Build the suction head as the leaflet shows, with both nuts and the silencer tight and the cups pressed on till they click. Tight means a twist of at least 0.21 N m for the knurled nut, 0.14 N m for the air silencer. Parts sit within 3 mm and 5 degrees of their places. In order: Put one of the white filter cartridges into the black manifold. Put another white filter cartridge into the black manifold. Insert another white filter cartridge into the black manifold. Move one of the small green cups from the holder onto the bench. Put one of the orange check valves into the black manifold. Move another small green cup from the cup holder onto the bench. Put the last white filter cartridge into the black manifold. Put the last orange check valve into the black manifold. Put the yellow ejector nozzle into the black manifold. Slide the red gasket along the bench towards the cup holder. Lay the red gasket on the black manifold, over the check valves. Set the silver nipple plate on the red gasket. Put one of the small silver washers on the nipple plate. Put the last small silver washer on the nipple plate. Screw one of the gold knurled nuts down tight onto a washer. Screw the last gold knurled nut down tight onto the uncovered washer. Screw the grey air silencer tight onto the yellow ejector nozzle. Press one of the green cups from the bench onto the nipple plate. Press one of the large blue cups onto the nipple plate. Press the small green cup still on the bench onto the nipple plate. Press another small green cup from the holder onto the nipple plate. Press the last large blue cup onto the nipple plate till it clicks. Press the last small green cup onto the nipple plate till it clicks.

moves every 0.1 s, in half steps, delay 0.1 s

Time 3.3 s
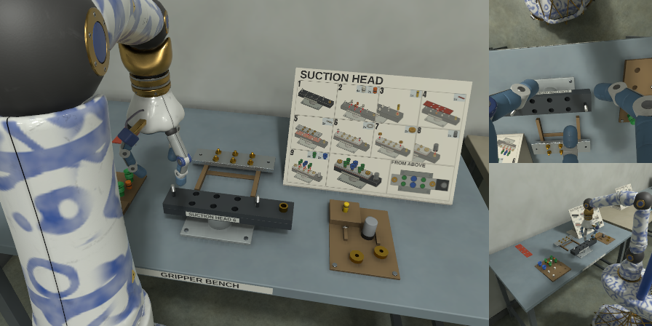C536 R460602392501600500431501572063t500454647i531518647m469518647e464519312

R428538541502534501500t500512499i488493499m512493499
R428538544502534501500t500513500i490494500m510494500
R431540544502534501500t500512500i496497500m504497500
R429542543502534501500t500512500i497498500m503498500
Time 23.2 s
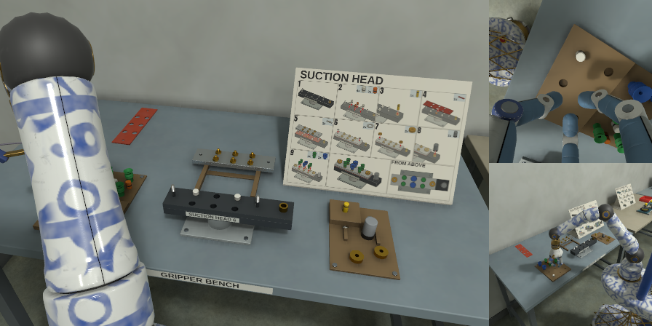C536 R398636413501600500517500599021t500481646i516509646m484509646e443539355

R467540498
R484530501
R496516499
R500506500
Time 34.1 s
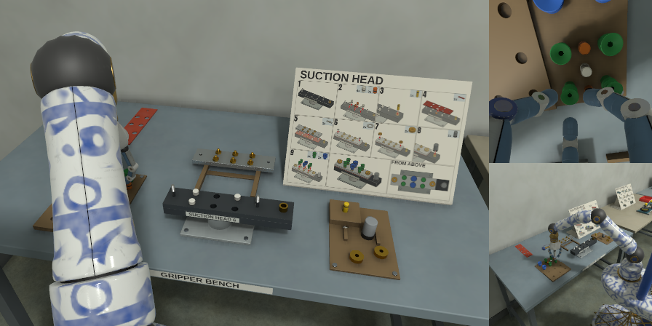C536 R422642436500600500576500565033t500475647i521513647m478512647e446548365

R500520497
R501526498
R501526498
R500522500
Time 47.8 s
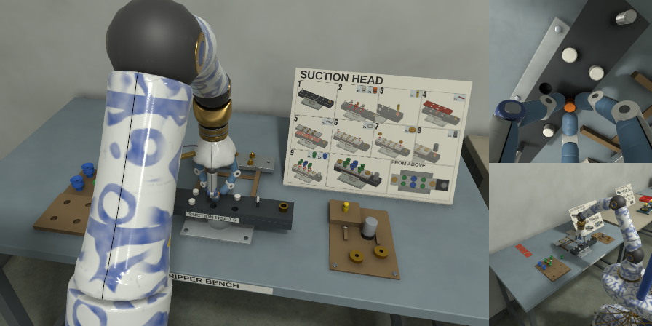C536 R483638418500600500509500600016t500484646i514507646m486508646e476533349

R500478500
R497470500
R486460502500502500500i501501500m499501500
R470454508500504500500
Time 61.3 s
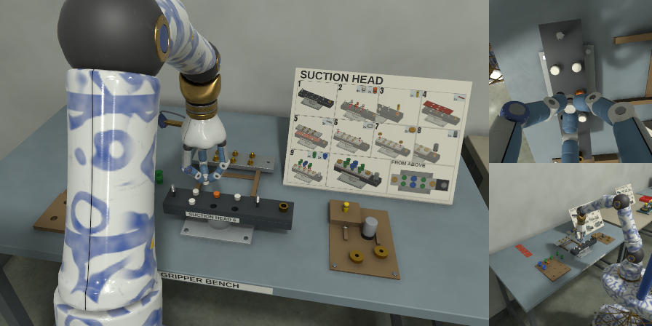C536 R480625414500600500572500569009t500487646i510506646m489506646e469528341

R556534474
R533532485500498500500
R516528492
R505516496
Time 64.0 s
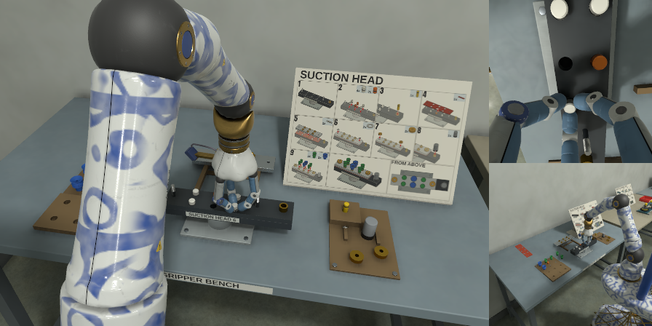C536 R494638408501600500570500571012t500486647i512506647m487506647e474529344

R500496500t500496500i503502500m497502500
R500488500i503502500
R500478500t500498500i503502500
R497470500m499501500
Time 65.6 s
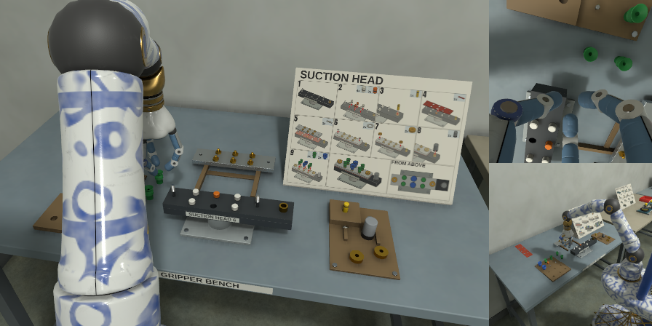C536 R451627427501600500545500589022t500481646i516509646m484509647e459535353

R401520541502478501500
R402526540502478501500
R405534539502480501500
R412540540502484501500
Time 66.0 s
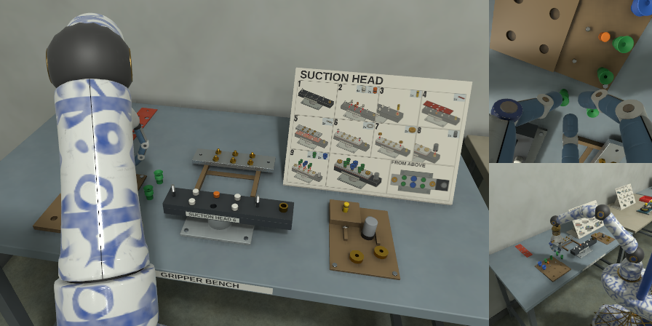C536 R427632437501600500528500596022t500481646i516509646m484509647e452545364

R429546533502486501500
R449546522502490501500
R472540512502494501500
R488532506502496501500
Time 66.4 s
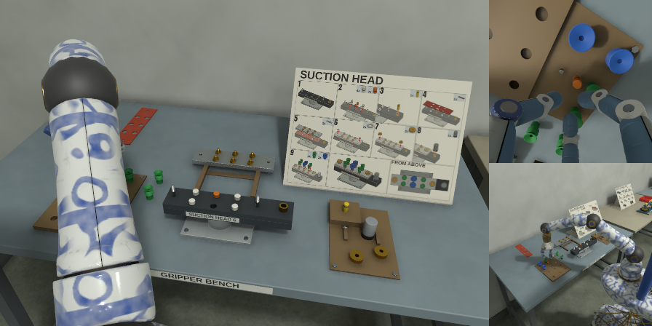C536 R411641444501600500518500598022t500481646i516509646m484509647e443558372

R498518503
hold
hold
hold
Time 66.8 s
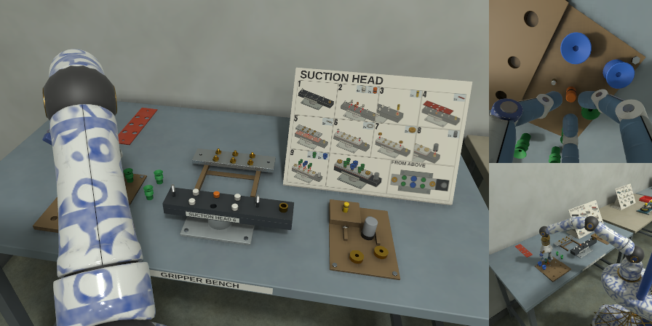C536 R409645445500600500516500599022t500481646i516509646m484509647e442561373

R500508500
R499516502502502501500
R500522503
R502522501
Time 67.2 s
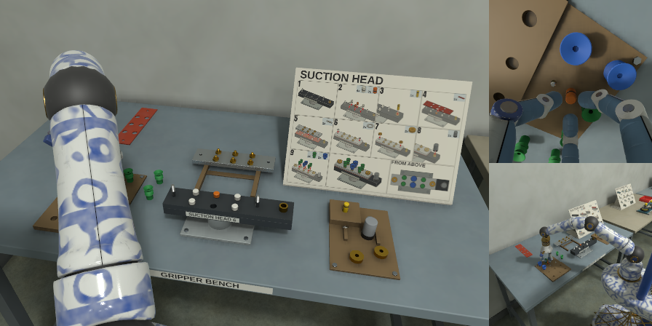C536 R409647445500600501517499599022t500481646i516509646m484509647e442561373

R501518498
R501510498
R500504500
hold
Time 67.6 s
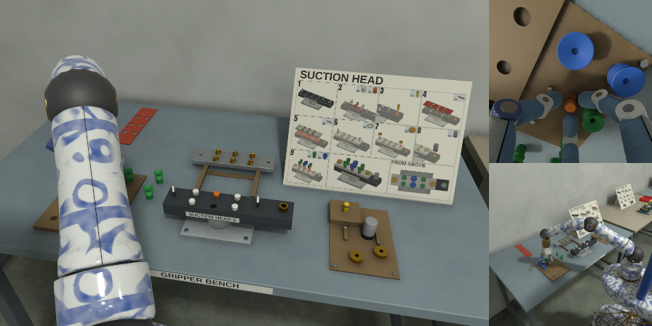C536 R409651445500600501517499598022t500481646i516509646m484509647e442562374

hold
hold
Rt500504500i496498500m504498500
hold
Rt500504500m504498500
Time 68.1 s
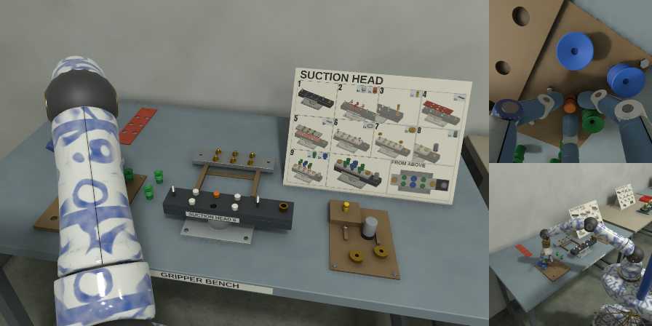C536 R409651445500600501517499598018t500483646i515508646m485509647e442563374

Rt500504500i496498500m505497500
Rt500504500i496498500
R500498500t500502500i496498500
R500494500t500503498i496497497m505497497
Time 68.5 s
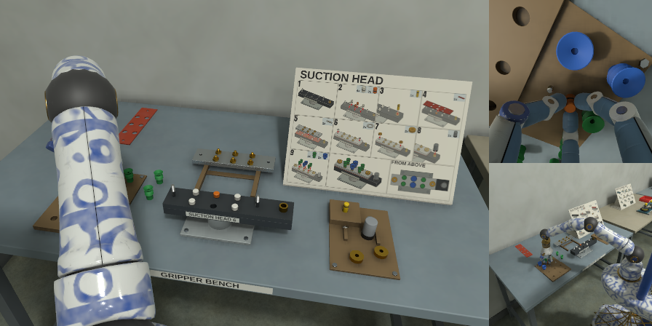C536 R409651445500600501517499598011t500486647i512507647m488507648e442562374

R500490500t500507496i491495494m510494493
R501482498t500511494i487492491m515492490
R501472498m513492492
R507458498t500510495i488493493
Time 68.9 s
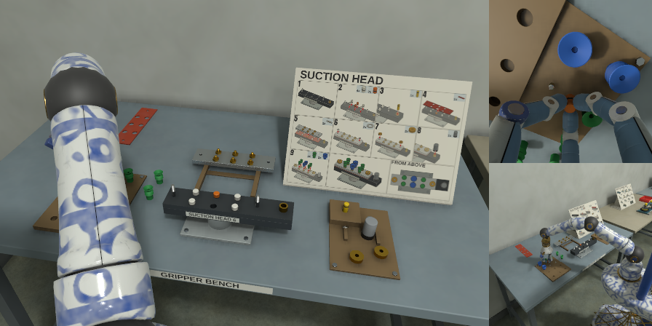C536 R409648445500600501517499598009t500487646i511506646m490506646e442562374

R516446495
R537438483498500499500
R557436472
R573442464
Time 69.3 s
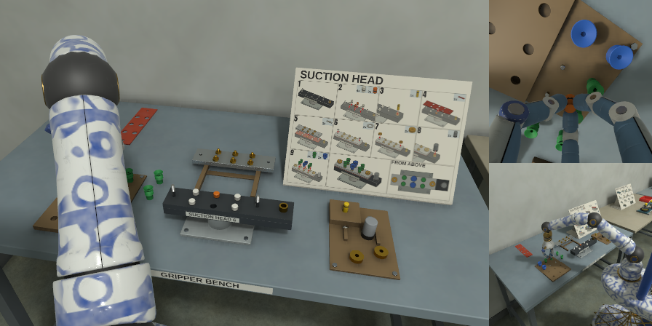C536 R415636442500600501517499599009t500487646i511506646m490506646e445555370

R581452460
R587462459
R591470457
R592476456
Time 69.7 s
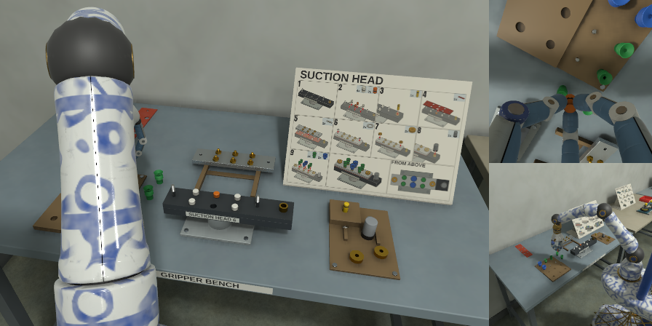C536 R432627434500600501517499599009t500487646i511506646m490506646e454541360

R593482454
R593486457
R595492455
R595498455
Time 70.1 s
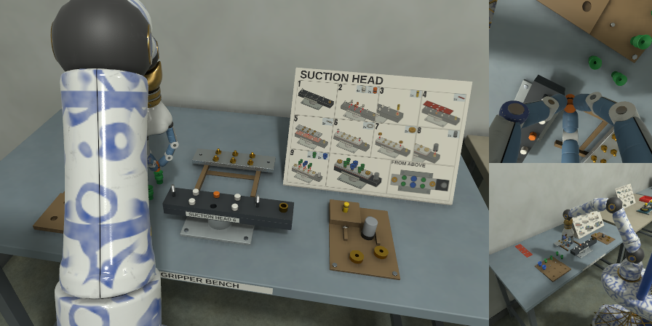C536 R452623424500600501517499599009t500487646i511506646m490506646e463532350

R593504454497500500500
R591512457
R587520459
R571528467
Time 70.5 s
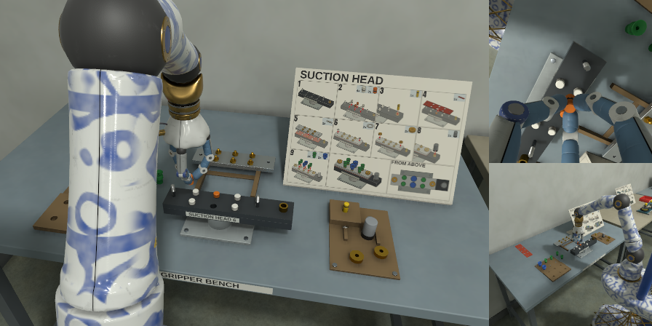C536 R472625415499600501517499599009t500487646i511506646m490506646e469528341

R550532475
R531532485
R516526492
R507516498
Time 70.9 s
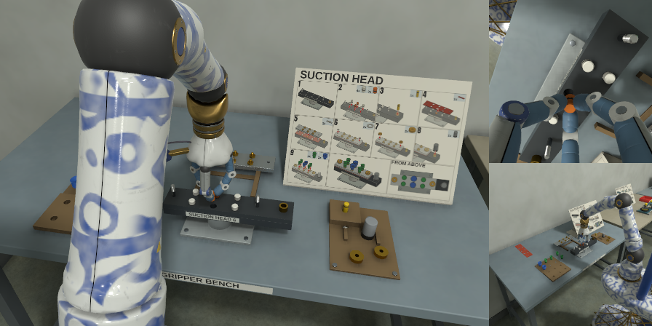C536 R482632410500600500517500599009t500487646i511506646m490506646e472527340

hold
hold
hold
R498502499
R497504500500500497500
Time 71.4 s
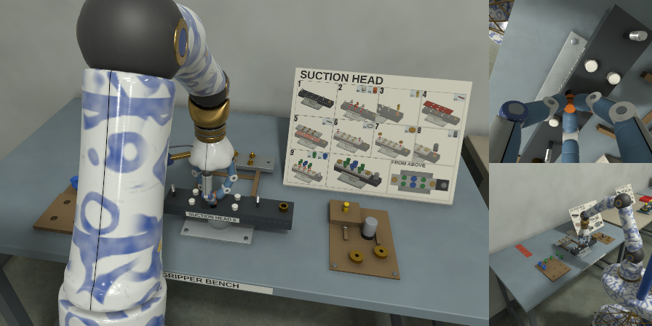C536 R482633410500600500517500599009t500487646i511506646m490506646e473528341

R499508502
R499508502
R500508500
R500508500
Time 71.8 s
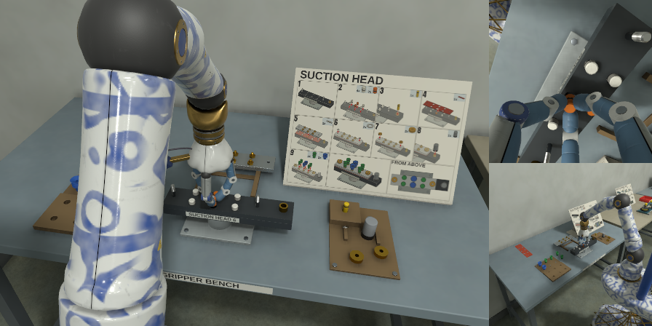C536 R482635410501600500517500599009t500487646i511506646m490506646e472528342

R500508500
R500508500
R501508498
R501510498
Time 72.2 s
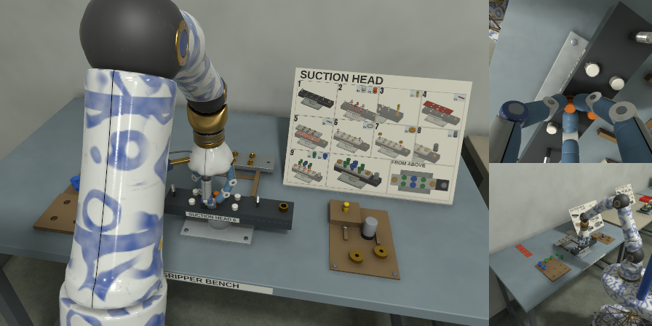C536 R482636410501600500517500599009t500487646i511506646m490506646e472529343

R500508500
hold
Rm511492493
hold
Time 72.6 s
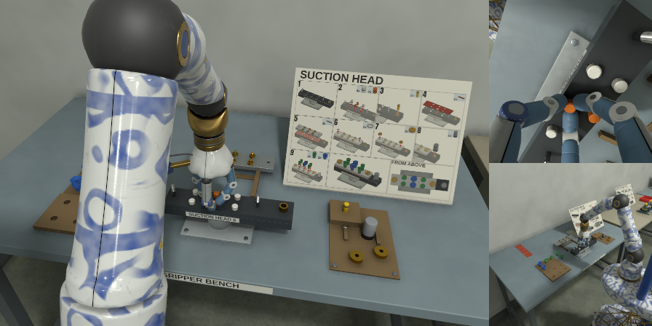C536 R482638410501600500517500599009t500487646i511506646m490506646e473529344

hold
Rt500505498i494496497m506496497
Rt500501500i500499500m501500500
Rt500499500i501500500m499501500
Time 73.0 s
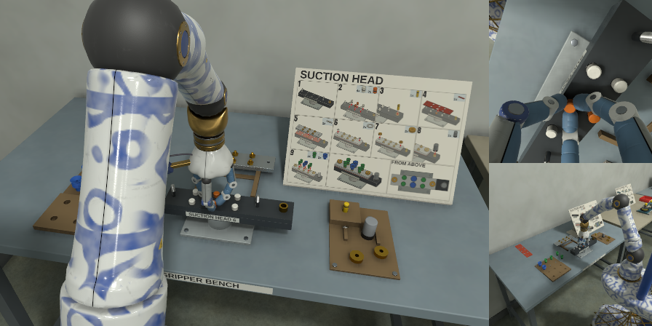C536 R482638410501600500517500599009t500486646i511506646m489506646e473529344

Rt500499500i501501500m499501500
Rt500498499i502501499m498501499
R500498500t500497500i502502500m498501500
R500494500t500498500m498501500
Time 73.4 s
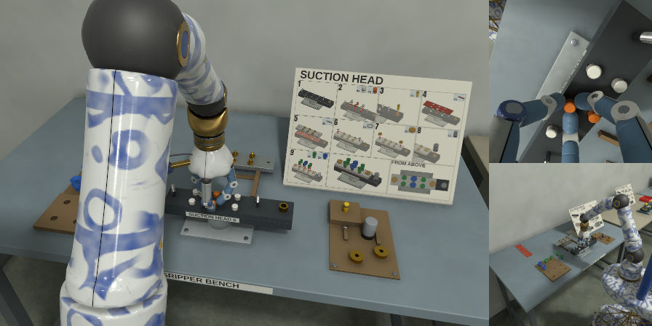C536 R482638410501600500517500599014t500484646i513507646m488507646e473529344

R500488500i502501500m497502500
R500478500t500499500i502501500
R502470501m498501500
R513460502
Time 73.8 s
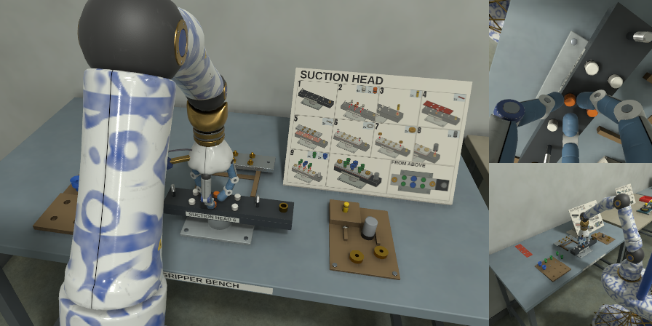C536 R482634410501600500517500599019t500482646i515508646m485509646e472528342

R531454505
R559462508
R583474511
R598488515
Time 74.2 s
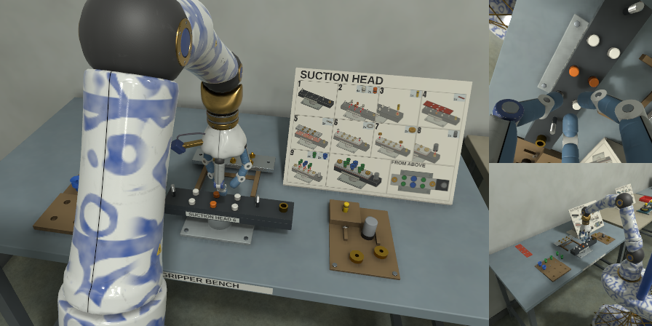C536 R491626411501600500517500599020t500482646i516509646m484509646e474527340

R601498514
R603506515500500500500
R604512514
R604516514
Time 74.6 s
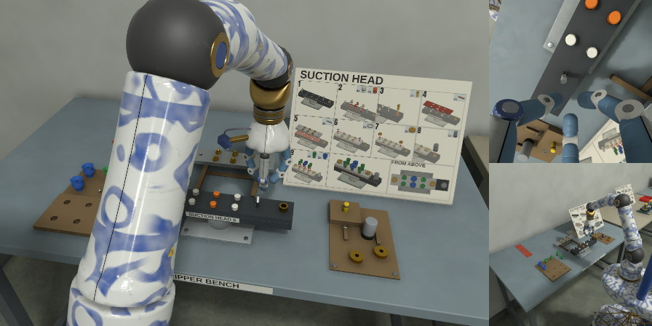C536 R513626414500600500517500599020t500482646i516509646m484509646e482531344

R601518514
R598522515
R598526515
R598530515
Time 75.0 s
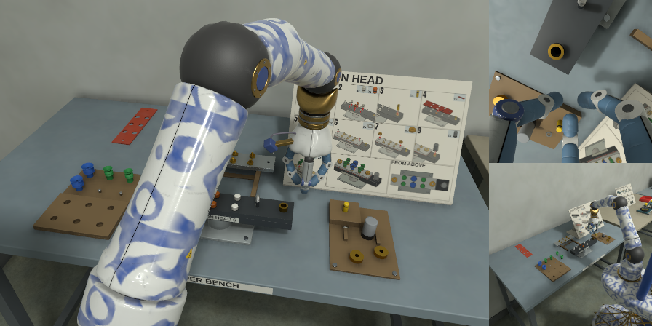C536 R535630417500600499517501599020t500482646i516509646m484509646e493539351

R594534514502500501500
R578534512
R563532509
R540528507
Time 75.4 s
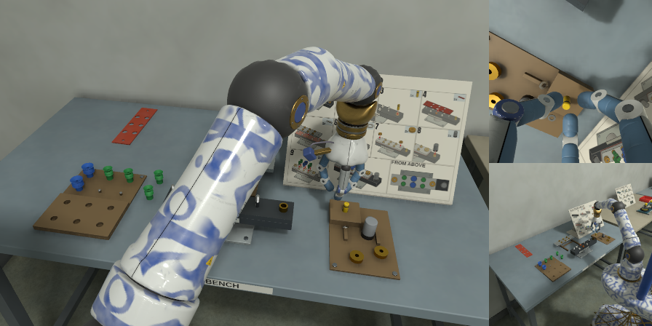C536 R553637419499600500517501599020t500482646i516509646m484509646e505552357

R522522504
R509512501
R503504500
hold
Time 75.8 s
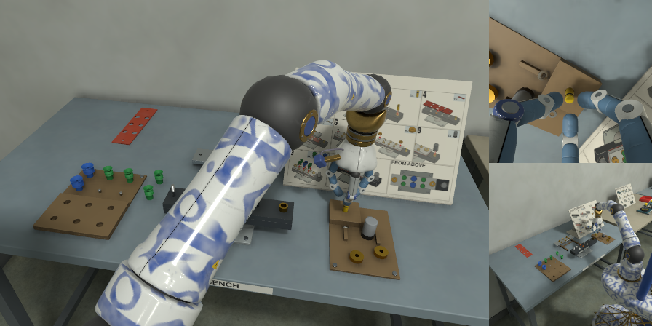C536 R558641420499600500517500599020t500482646i516509646m484509646e509557359

hold
R504508501501498498500
R506518502
R504524501501500498500
R502524501
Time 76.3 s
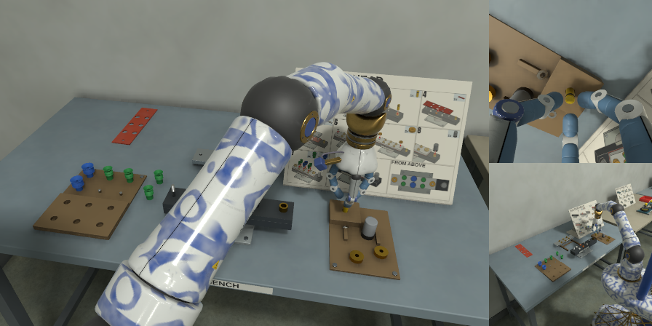C536 R558643420500600500516499599020t500482646i516509646m484509646e509558359

R500518500
R500512500
hold
hold
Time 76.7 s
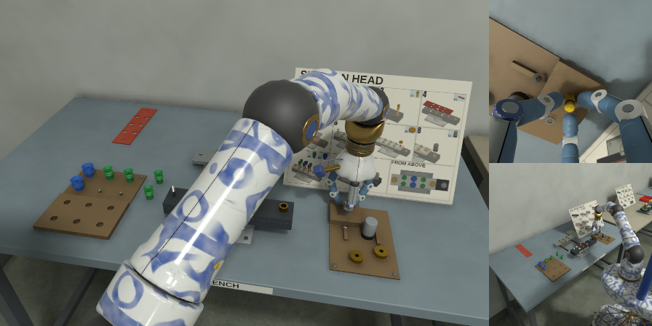C536 R559647420501600501516499599020t500482646i516509646m484509646e510559360

hold
Rt500504500i497498500m503498500
R500500500
Rt500504500i497498500m504498500
Rt500504500i496498500m504498500
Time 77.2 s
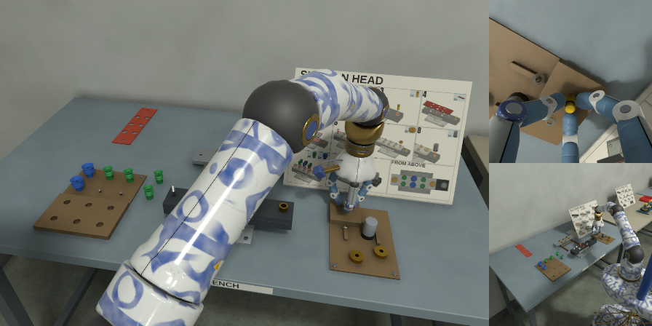C536 R559647420501600501516499599015t500485646i514508646m486508646e510559360

Rt500504500m504498500
R500498500t500504500i496498500m504498500
R500494500t500502499i497499499m503498499
R500488500t500505496i492496495m508495495
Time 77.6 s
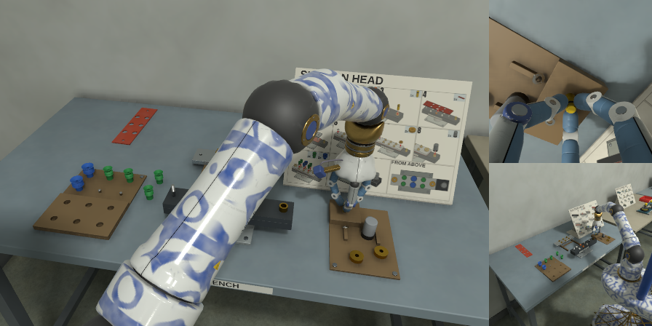C536 R559647420501600501516499599009t500488647i511506647m489507647e510559360

R500474500t500509495i488493492m513493492
R498464499t500510495i487493492m513493492
R490454497i488493493
R478450494
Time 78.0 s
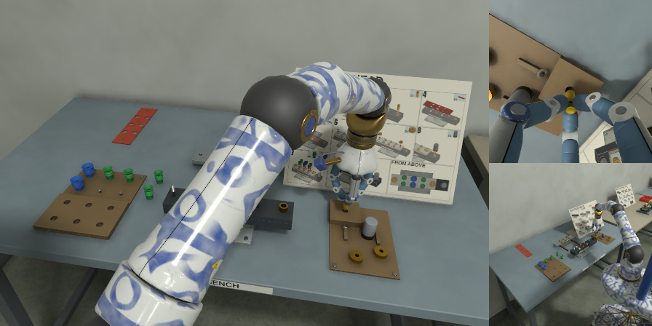C536 R558641420501600501516499599007t500489646i510506646m490506646e509557359

R456448485e473450473
R435450477
R420456471
R412466471
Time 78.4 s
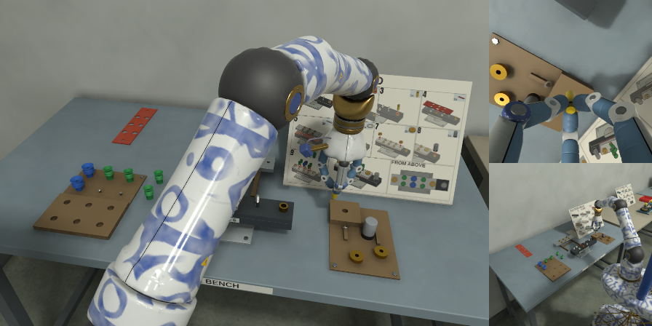C536 R548631416501600501516498599007t500489646i510506646m490506646e503547353

R411474470
R412482471498500503500
R423490473
R438496477
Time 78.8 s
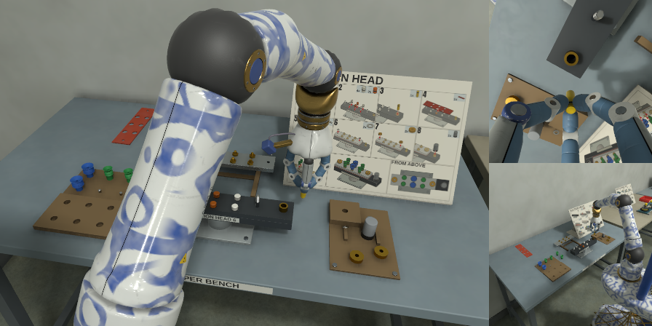C536 R529626410501600501516499599007t500489646i510506646m490506646e491535345

R457502484
R474506491
R487506498
R494504498
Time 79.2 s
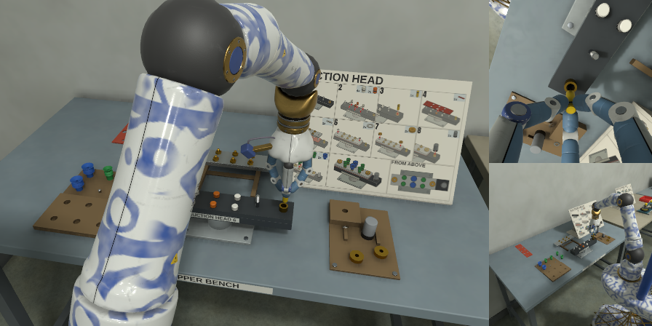C536 R521626408501600501516499599007t500489646i510506646m490506646e486531341

hold
R500500500
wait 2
R500502500
R500504500502500497500
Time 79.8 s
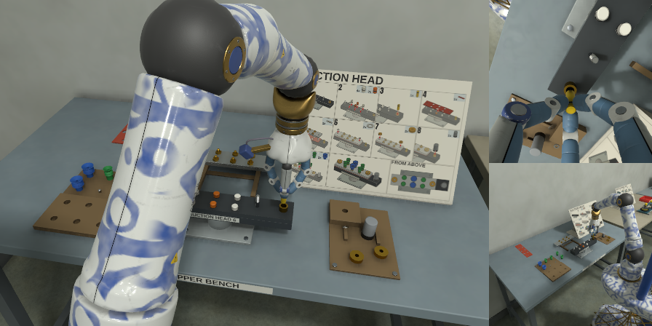C536 R520627407500600500516500599007t500489646i510506646m490506646e486531341

R500508500
R498508499504500498500
R501512498i489492493m512493492
R501510498500500500500
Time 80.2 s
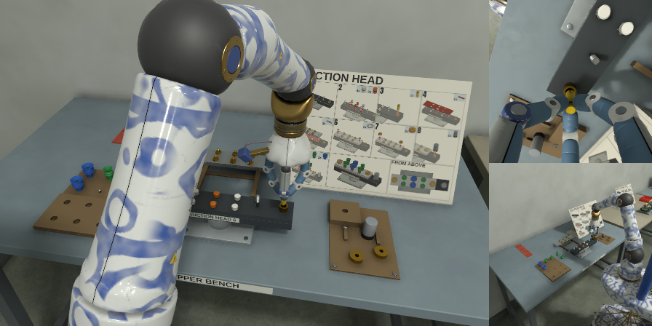C536 R520628407502600502516498599007t500489646i510506646m490506646e485530341

R500512500
R500510500
R500510500
R500510500
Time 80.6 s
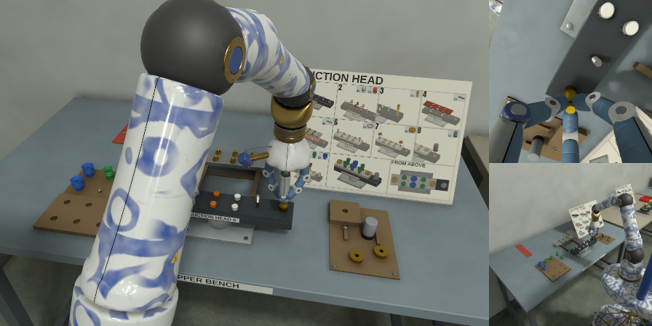C536 R520631407502600502516498599007t500489646i511505646m490505646e486531342

R500512500
R500512500
R500510500
R500510500
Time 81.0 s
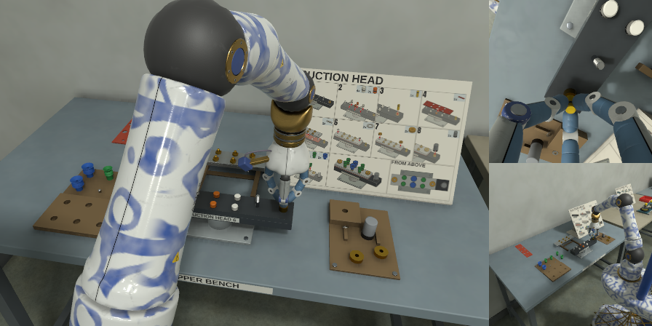C536 R520633407502600502516498599007t500489646i511505646m490505646e486532343

R500508500
R500504500
hold
hold
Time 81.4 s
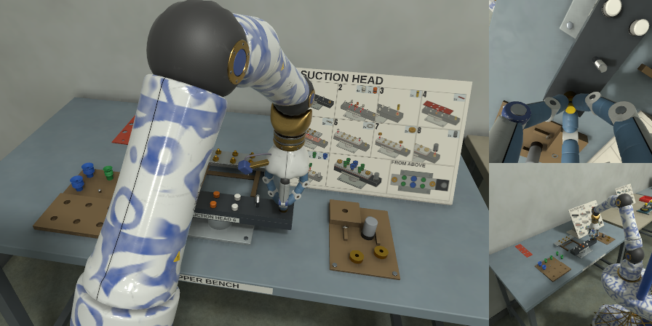C536 R520635407502600502516498599007t500489646i511505646m490505646e487532343

Rt500505498i494496497m506497497
R500500500500502500500t500499500i499500500m501500500
Ri501500500m499500500
R500500500500500500500t500499500i501501500m499501500
Rt500498499i502501499m498501499
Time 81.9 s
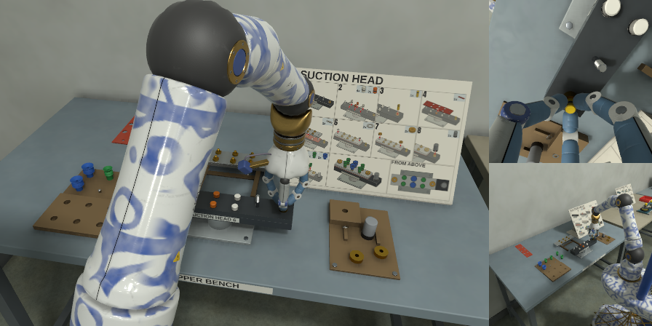C536 R520635408502600502517498599010t500487646i512506646m489506646e487532343

Rt500497500i502501500
R500494500i502501500m498501500
R500486500
R500478500t500499500i501501500m498501501
R500472500t500499500
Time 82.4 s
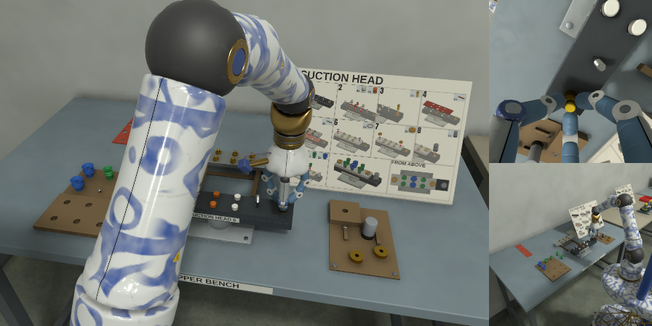C536 R520634407502600502517498599015t500484646i514507646m487507646e486532343

R500468500t500499500
R500470500m499501500
R500476500i501501500
R500482500
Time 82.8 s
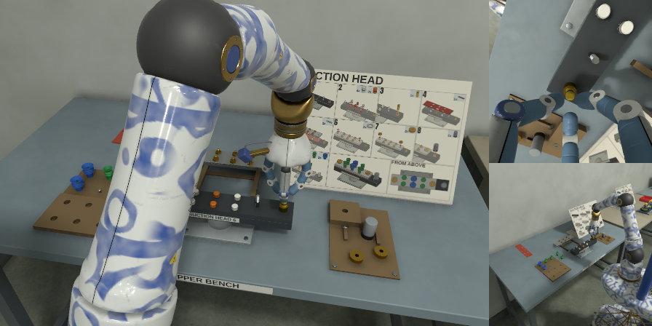C536 R520628407502600502517497599017t500483646i514508646m486508646e485530341

R500490500
hold
hold
hold
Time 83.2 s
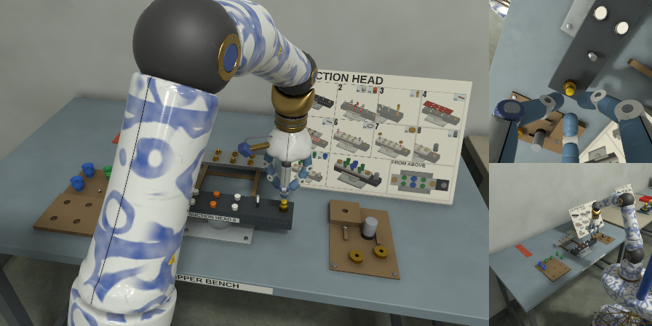C536 R520625407502600502517498599018t500483646i515509646m485509646e485530340

B503506500
B510516500
B517527500
B522536499
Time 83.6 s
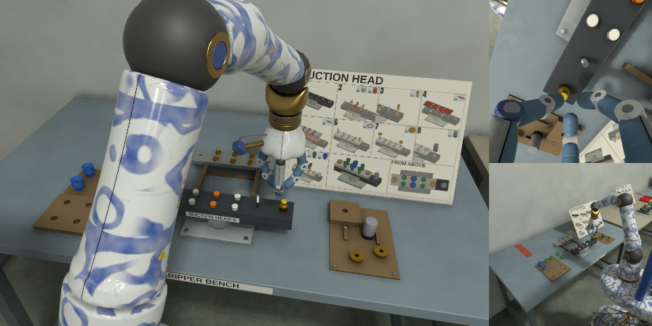C536 R516625410502600502517498599018t500483646i515509646m485509646e482530342

B526544499
B530550499
B533554499
B533555500
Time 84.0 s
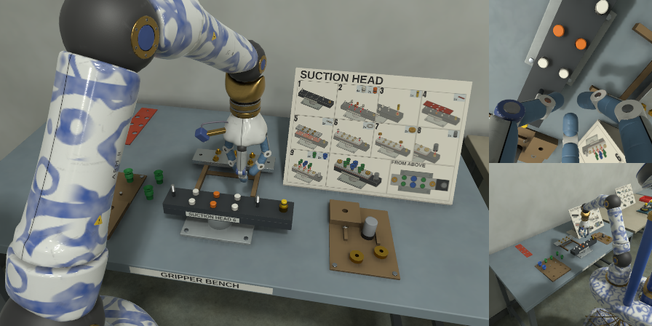C536 R496625422502600502517498598018t500483646i515509646m485509646e464530353

B532553500
B529548499
B525542499
B520533500
